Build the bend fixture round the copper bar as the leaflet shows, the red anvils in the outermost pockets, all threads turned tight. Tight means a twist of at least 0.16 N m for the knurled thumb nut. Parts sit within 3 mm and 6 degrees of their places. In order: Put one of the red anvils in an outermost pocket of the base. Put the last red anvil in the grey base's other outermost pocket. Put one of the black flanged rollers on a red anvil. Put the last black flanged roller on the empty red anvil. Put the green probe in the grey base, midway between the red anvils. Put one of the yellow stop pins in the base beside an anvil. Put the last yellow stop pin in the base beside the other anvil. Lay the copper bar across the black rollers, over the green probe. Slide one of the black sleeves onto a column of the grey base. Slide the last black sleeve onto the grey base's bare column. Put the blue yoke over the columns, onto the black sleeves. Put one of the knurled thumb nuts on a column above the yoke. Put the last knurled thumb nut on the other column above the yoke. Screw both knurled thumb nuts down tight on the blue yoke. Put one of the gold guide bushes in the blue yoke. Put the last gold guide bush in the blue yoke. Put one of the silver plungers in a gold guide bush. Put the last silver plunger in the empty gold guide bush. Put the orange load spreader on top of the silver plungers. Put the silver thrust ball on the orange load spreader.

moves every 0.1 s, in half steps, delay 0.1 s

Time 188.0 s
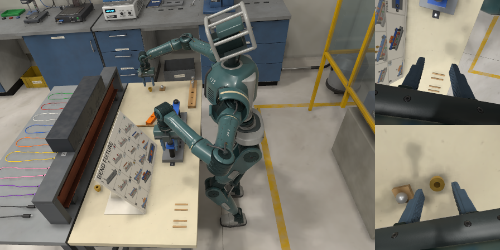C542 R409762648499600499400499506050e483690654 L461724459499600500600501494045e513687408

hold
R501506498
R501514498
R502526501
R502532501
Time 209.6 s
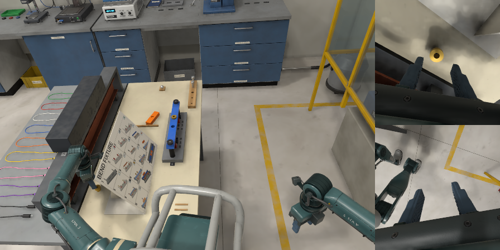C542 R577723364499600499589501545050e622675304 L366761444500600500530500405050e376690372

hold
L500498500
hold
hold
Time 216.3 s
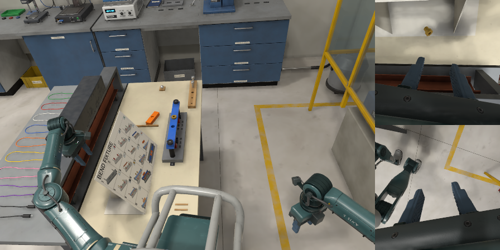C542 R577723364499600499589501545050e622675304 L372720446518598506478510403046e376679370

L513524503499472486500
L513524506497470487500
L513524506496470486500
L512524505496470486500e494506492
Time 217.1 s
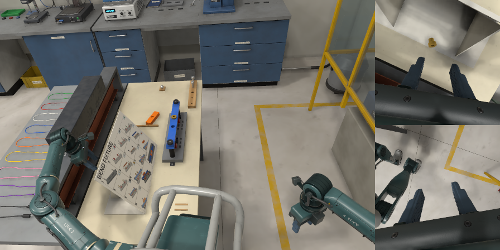C542 R577723364499600499589501545050e622675304 L378730448533594514524506403046e373684366

L513524506495472488500
L513526506493472489500
L512526505495470491500
L512526505495470491500
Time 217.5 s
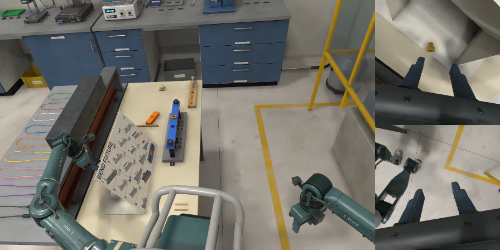C542 R577723364499600499589501545050e622675304 L380736449537591518545499411046e371687365

L513526506493470489500
L515528507493472489500
L514536509495472491500
L514544509496474492500
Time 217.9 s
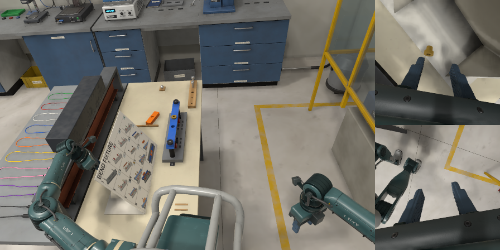C542 R577723364499600499589501545050e622675304 L383742451540589522564491423046e370689364

L512554510499484494500
L509560511506496499500
L504558511510510506500
L499550510512520510500
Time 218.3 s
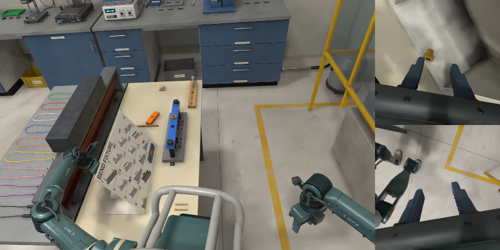C542 R577723364499600499589501545050e622675304 L386754453540588527570490429046e371693365

L499538507512518510500
L499526504509514508500
L499512502505508504500
hold
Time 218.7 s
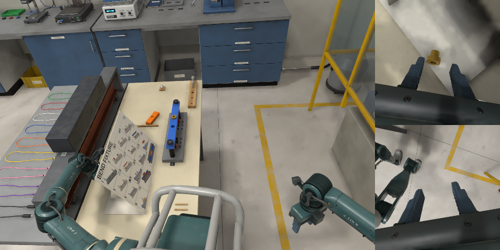C542 R577723364499600499589501545050e622675304 L385762454538588529561500421046e372695366

hold
Re500500500 L502506501e503494505
L502514504
L501522508
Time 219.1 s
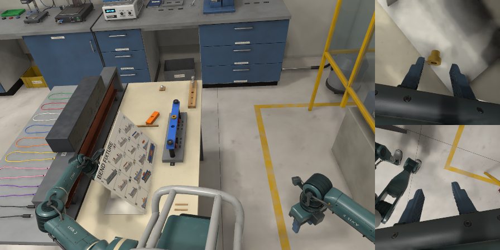C542 R577723364499600499589501545050e622675304 L386763455538588529560500420046e372694367

L501530508499498502500
L504528508
L502524504
L502520501
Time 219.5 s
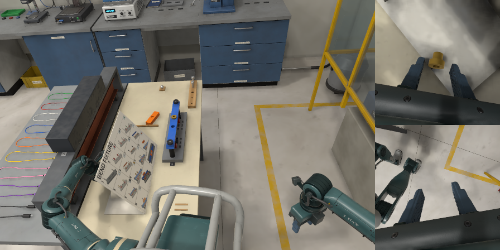C542 R577723364499600499589501545050e622675304 L386769456537588529561500421046e375696370

L502514501
hold
L500502500
L500500500500500500460
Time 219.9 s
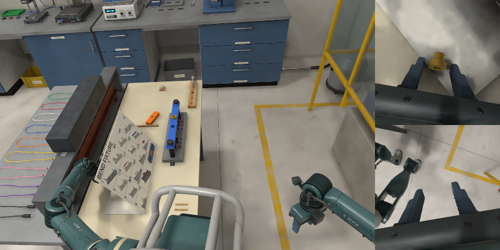C542 R577723364499600499589501545050e622675304 L386771456537588529561500421046e375697370

L500500500500500500460
L500500500500500500460
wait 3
L500500500500500500460
L500500500500500500465
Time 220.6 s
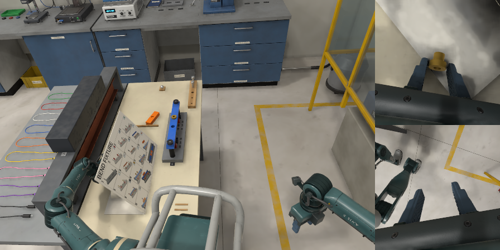C542 R577723364499600499589501545050e622675304 L386771456537588529561500421029e375697370

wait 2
L499498502
L496488499
L493478496502502501500
L486476491504512508500
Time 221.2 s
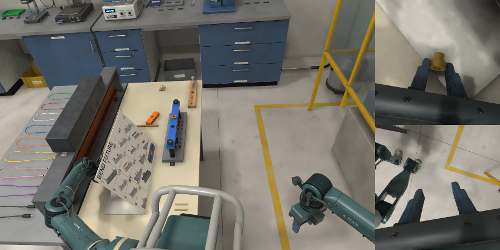C542 R577723364499600499589501545050e622675304 L386770456537589529561501421028e374696369

L482478490507524514500
L482486490507530516500
L484492492507530516500
L485494493507530516500
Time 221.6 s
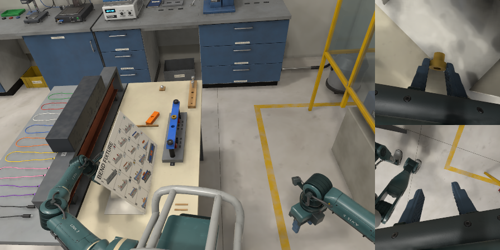C542 R577723364499600499589501545050e622675304 L382766454532591527545510411028e373695368

L484494492507530516500
L482494487504530517500
L480492483504530517500
L479494475506530518500
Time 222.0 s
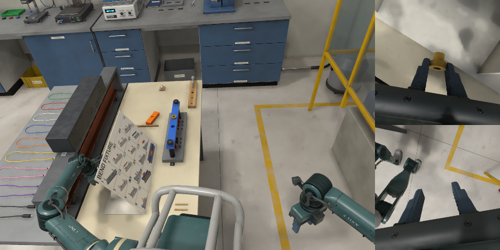C542 R577723364499600499589501545050e622675304 L378765452526593524522518404028e372694366

L480496462506526518500
L478496442504518517500
L476498425501510514500
L477500415501502511500
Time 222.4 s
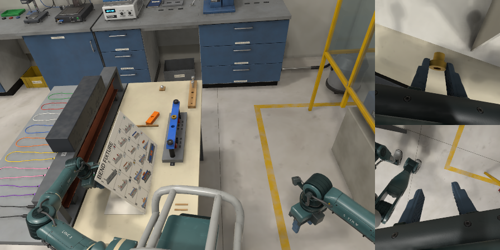C542 R577723364499600499589501545050e622675304 L373764442518596524502524403028e364693353

L479502412502498510500
L481502414504496508500
L482502415504496508500e483520405
L481502414502498510500
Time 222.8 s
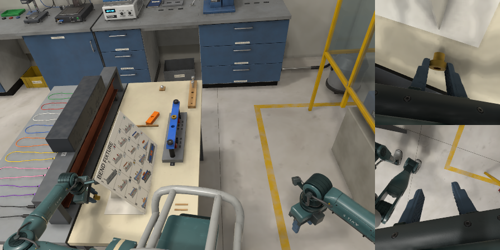C542 R577723364499600499589501545050e622675304 L369764422510596526502526404028e358696332

L483502421504502511500
L487504440506510518500
L492504462508518522500
L496502476509524523500
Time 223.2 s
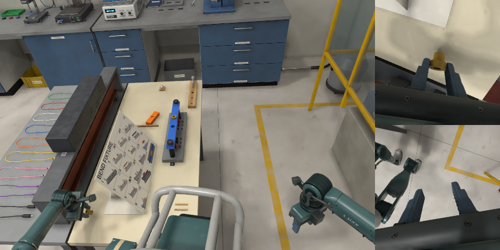C542 R577723364499600499589501545050e622675304 L366764407500595531494530405028e357698316

L497502485509526523500e503504471
L499502489508526525500e504508480
L501502493505524525500
L501502496505524525500
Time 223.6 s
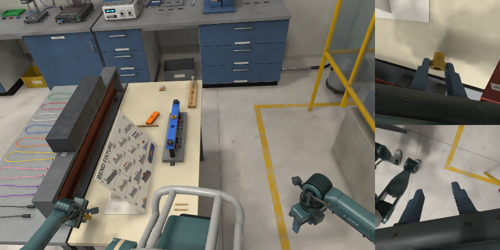C542 R577723364499600499589501545050e622675304 L365765404489592537470533411028e358699311

L501504496505524525500
L503502497505526525500
L501502498504524527500
L501502498503524528500
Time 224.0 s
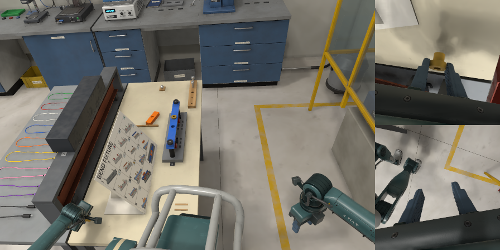C542 R577723364499600499589501545050e622675304 L366765403479587544447528420028e358697309

L503500500503524528500
L503502500503524528500e500498497
L503502500501522527500
L503500500499520526500
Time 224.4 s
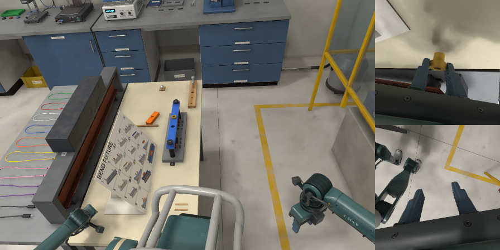C542 R577723364499600499589501545050e622675304 L366766403469581550429516432028e358696309

L503500500499518526500
L502500501501514521500
L502500501500510516500
L500500500499506507500
